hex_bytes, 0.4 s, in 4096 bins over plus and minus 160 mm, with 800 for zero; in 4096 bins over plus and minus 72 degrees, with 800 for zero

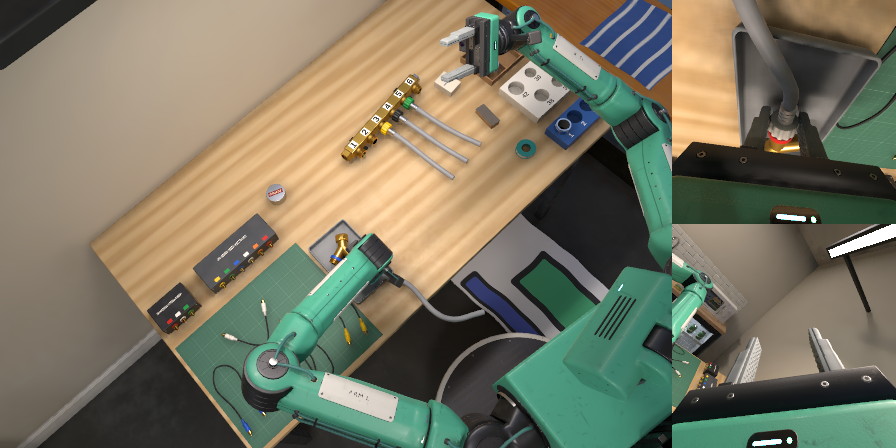R 113 978 703, -75 -34 -56, -4 -83 55, 60. L -102 1449 452, -23 95 22, -74 -3 -67, 33. Camera 2332, -10 93 36, 99 11 0

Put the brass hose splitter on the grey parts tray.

80080080080080080074F8227FF85A800800800C95
